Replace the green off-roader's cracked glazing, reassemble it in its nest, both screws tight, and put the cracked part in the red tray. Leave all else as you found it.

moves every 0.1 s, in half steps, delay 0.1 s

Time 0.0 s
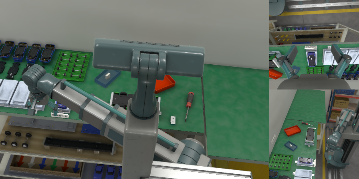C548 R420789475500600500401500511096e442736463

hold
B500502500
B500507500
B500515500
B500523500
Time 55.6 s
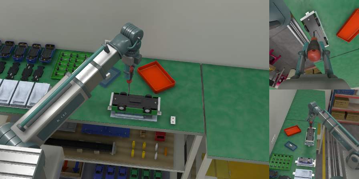C548 R512765515500600500560500580028e496717498

R464502503500618500500
R464502503500614500500
R464504503500610500500
R464508505500604500500
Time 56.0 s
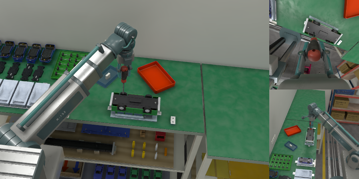C548 R506766516500600500597500524028e490718499

R464512505502598500500
R466516505502588500500
R472522502500572500500
R480526502500554500500
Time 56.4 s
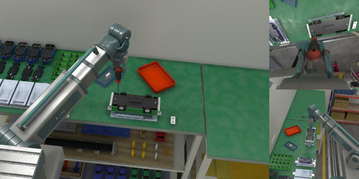C548 R500768516500600500595500469028e485719499

R488520501500532500500
hold
hold
hold
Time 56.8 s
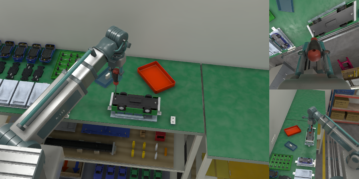C548 R498771516500600500588500452028e482722498

hold
R500508500
R500516500
R500522502
R500522502500494500500
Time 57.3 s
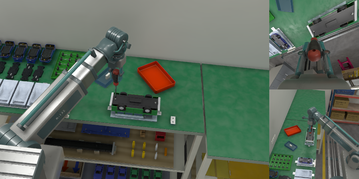C548 R498773517500600500588500452028e482723498

R500514502500452500500
R498506500500404500500
R498506500500368500500
R498504500500354500500
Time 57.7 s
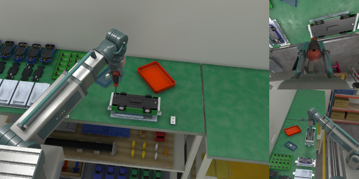C548 R498775517500600500598500482028e482725498

R498504500500350500500
R498504500500348500500
R498504500500348500500
R498504500500348498500
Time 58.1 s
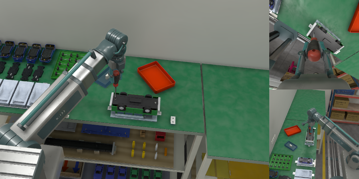C548 R497775517500600500577500564028e482725498

R498504498500348498500
R498504498500348498500
R498504498500348500500
R500504498500348500500
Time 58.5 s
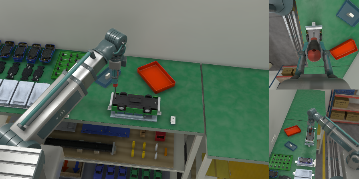C548 R497775517500600500500500600028e481725498

R500504498500348500500
R500504496500356500500
R500504498500396500500
R500504498500442500500
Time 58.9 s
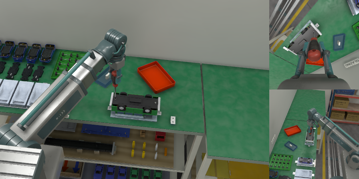C548 R496775516500600500425500566028e481725498

hold
hold
hold
hold
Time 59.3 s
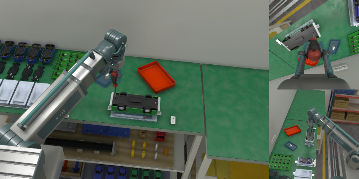C548 R496775516500600500415500553028e481725498

R502504500500452500500
R502504500500402500500
R502504498500366502500
R502504500500352500500
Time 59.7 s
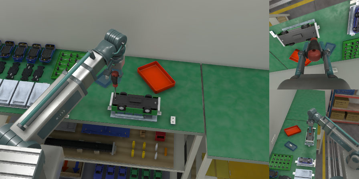C548 R497775516500600500403500523028e481725498

R502504500500348500500
R502504500500348500500
R504504500500348502500
R504504500500348502500
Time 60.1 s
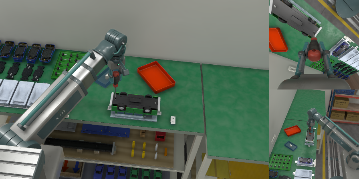C548 R497774516501600500420500440028e481725498

R502504502500346502500
R502504502500346500500
R500504502500348500500
R500502502500358500500
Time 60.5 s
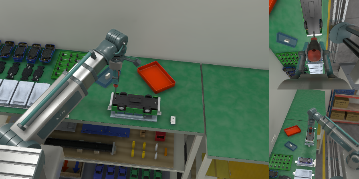C548 R498774516500600500495500400028e482725498

R500494502500404500500
R500486502500464500500
R500484500500540500500
R500490498500596500500
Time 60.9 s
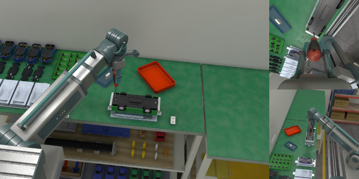C548 R498773516500600500542500409028e482725498

R500498498500630500500
R500500498500642500500
R498500496500646500500
R498500498500648500500
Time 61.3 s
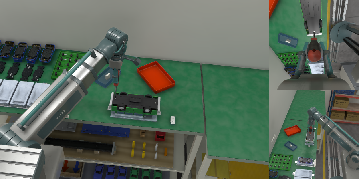C548 R498773516500600500471500404028e482724498

R496500498500648502500
R496500500500648502500
R496500500500648500500
R496498500500648500500
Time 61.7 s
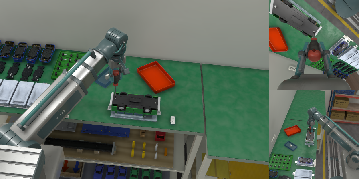C548 R497773516500600500409500460028e482724498

R498498500500650500500
R498500502500650500500
R498500502500648500500
R498500504500648500500
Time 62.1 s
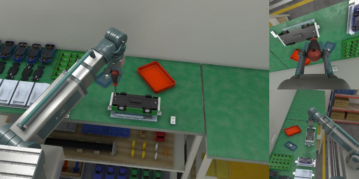C548 R497773516500600500410500544028e481724498

R498500502500648500500
R500500504500648500500
R500500504500648500500
R502500504500648500500
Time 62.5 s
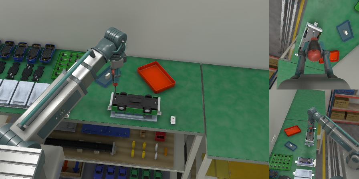C548 R496773517500600500475500597028e481724498

R502500502500650500500
R502500502500650500500
R502500502500650500500
R502500502500640500500
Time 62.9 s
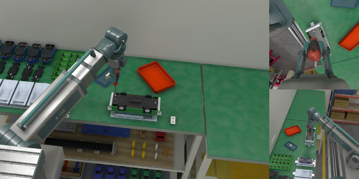C548 R497773517500600500558500582028e482724499

R502508500500600500500
R502516500500546500500
R500516500500472500500
R498508500500410500500
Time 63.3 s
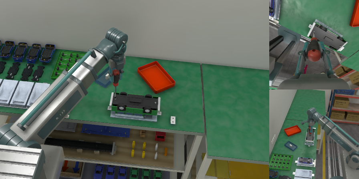C548 R497774517500600500590500543028e482725499

R498504498500370500500
R498502498500354500500
R498504498500350500500
R498504498500348500500
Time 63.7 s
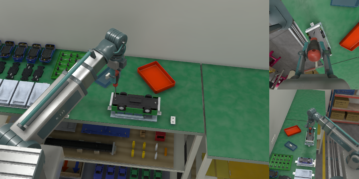C548 R497774517500600500541500591028e482725499

R498504498500348500500
R500502496500346500500
R500504496500346500500
R500504496502346500500
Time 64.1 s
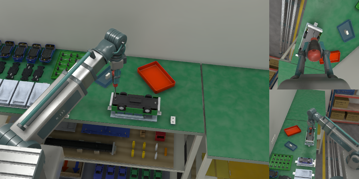C548 R496774516500600500456500590028e481725499

R502504498500348500500
R502502498500348500500
R502504500500348500500
R502504500500348500500
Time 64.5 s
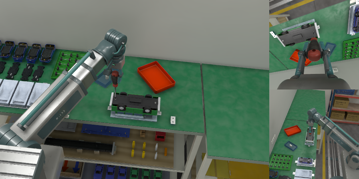C548 R497774516500600500403500523028e481725498

R502504500500346500500
R502504500500346502500
R504504500500346502500
R502504500500348502500
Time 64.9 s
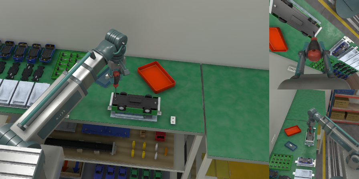C548 R497774516500600500420500440028e482725498

R502504502500348500500
R500504502500348500500
R500504502500346500500
R500504502500354500500
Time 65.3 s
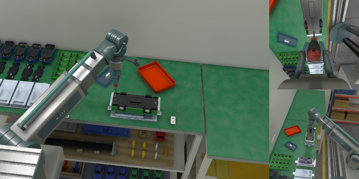C548 R498774516500600500495500400028e482725498

R500504502500396500500
R500504502498444500500
R500504500498478500500
hold
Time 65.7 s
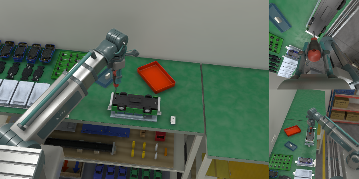C548 R498774516500600500548500412028e482725498

hold
hold
R500494500500506500500
R500486500500522500500
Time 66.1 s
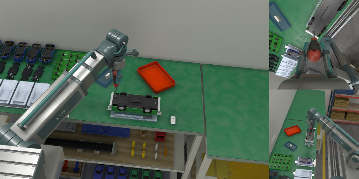C548 R498774516500600500550500413028e482725498

R500484500500562500500
R500490498500602500500
R500496498498630500500
R498500496500642500500
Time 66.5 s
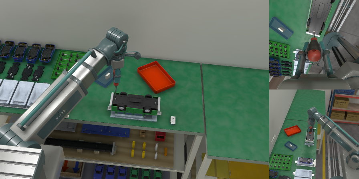C548 R498772516500600500513500401028e482723498

R498500498500646500500
R496500498500648500500
R498500498500648500500
R496500498500650500500
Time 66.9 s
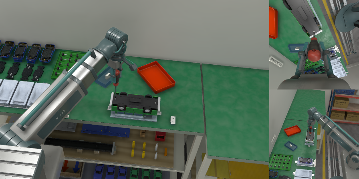C548 R497772516500600500434500425028e482723498

R496500498500650500500
R496500500500648500500
R498500502500648500500
R498500502500648500500
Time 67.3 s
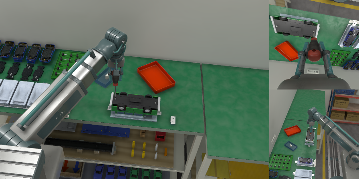C548 R497772516500600500400500502028e481724498

R498500502500648500500
R498500502500648500500
R498498504500648500500
R500498504500650500500
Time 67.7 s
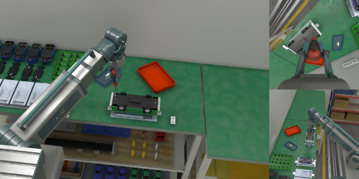C548 R496772516500600500436500577028e481724498

R500500504502650500500
R502500502502648500500
R502500502500648500500
R502500502500648500500
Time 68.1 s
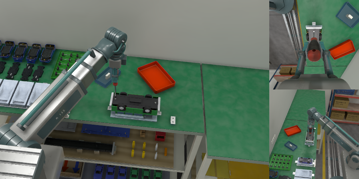C548 R497772517500600500518500598028e481723498

R502500502500650500500
R502502502500642500500
R502508502500600500500
R502516500500546500500
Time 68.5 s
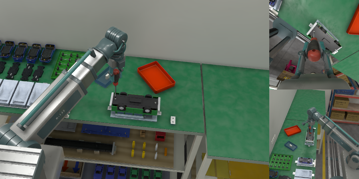C548 R497773517500600500585500552028e482724499

R500514500500470500500
R498508498500410500500
R498504498500370500500
R498504498500356500500
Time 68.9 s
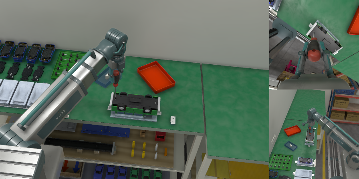C548 R497774517500600500574500567028e482725499

R498504498500350500500
R498504498500348500500
R498504498500348500500
R500504498500348500500
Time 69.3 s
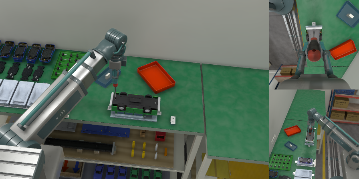C548 R497774517500600500498500600028e481725498

R500504498500348500500
R500504498500348500500
R500504498500348500500
R502504498500348500500
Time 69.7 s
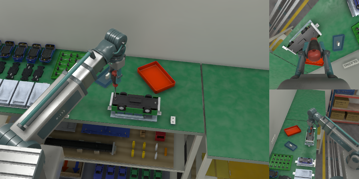C548 R497774516500600500422500562028e481725498

R502504498500348500500
R502504498500348500500
R502504498500348500500
R504504500500348500500
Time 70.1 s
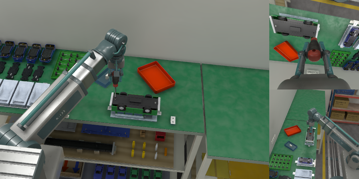C548 R497774516500600500402500480028e481725498

R504504500500348500500
R502504502500346500500
R502504502500346500500
R502504502500348500500
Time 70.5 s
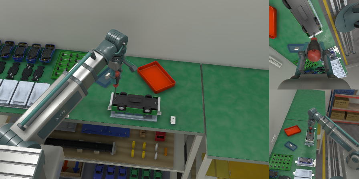C548 R498774516500600500453500412028e482725497

R502504502500348500500
R500504502500356500500
R500504502500396500500
hold
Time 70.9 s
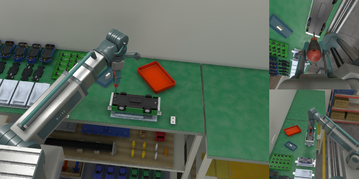C548 R498774516500600501536501407028e482725498

R500504500498478500500
hold
hold
hold
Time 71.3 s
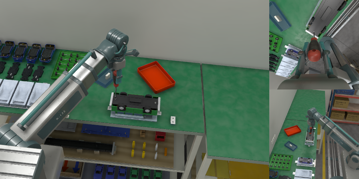C548 R498774516500600500550500413028e483725498

R500494500500508500500
R500486500500522500500
R500484500500562500500
R498490498500602500500
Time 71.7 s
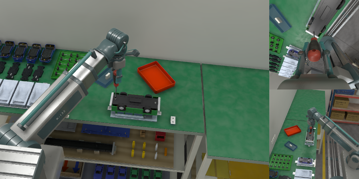C548 R498773516500600500543500410028e483724498

R498496498498632500500
R498500498498642500500
R498500498500646500500
R498500498500648500500
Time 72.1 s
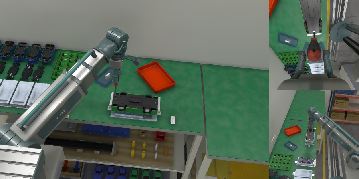C548 R498772516500600500471500404028e482723498

R498500498500648500500
R498500498500648500500
R496500500500648500500
R496500500500648500500
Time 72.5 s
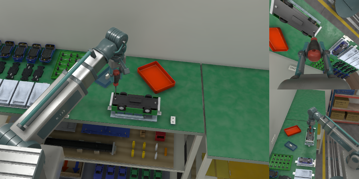C548 R497772516500600500409500460028e482723498

R496500500500650500500
R498500502500650500500
R498500502500648500500
R498498502500648500500
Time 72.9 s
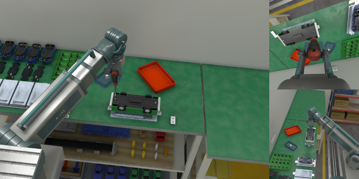C548 R497772516500600500410500544028e481723498

R498500502500648500500
R500500502500648500500
R500500504500648500500
R502500504500650500500
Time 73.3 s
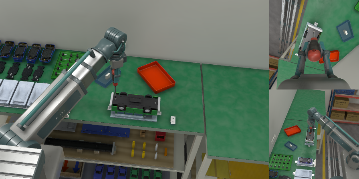C548 R496772516500600500475500597028e481723498

R502500504500650500500
R502500502500648500500
R502500502500648500500
R502500500500640500500
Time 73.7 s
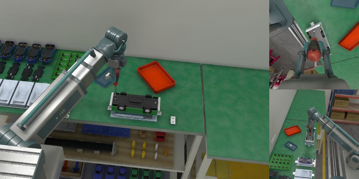C548 R497772517500600500557500582028e482723499

R502508500500600500500
R502516500500546500500
R500516500500472500500
R498508500500410500500
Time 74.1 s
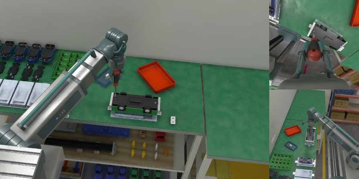C548 R497774517500600500590500543028e482724499

R498504498500372500500
R498502498500354500500
R498504498500350500500
R498504498500348500500
